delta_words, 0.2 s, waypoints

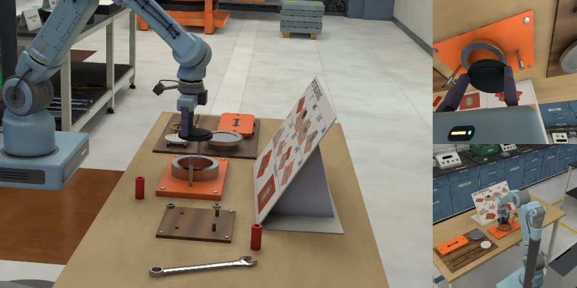R -48 521 1801, 0 100 0, 15 0 99, 65. Base. Camera 641, 1 30 95, 100 -4 0

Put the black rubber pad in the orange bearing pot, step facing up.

R right 1 down 28 near 31 ccw 2 close 4
